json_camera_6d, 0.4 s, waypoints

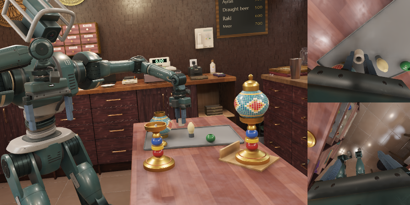R -300 54 832, 8 98 18, -64 19 -74, 110. L 138 92 1426, 7 98 18, 64 10 -76, 28. Base. Camera 430, -8 -98 -18
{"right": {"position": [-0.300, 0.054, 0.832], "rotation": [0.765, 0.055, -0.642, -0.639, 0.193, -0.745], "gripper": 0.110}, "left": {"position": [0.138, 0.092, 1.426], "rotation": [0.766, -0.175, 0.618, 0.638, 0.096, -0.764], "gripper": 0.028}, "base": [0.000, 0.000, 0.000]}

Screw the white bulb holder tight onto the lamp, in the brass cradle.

{"right": {"position": [-0.299, 0.055, 0.832], "rotation": [0.765, 0.055, -0.642, -0.639, 0.194, -0.745], "gripper": 0.110}, "left": {"position": [0.106, 0.044, 1.268], "rotation": [0.766, -0.183, 0.616, 0.638, 0.102, -0.763], "gripper": 0.018}, "base": [0.000, 0.000, 0.000]}
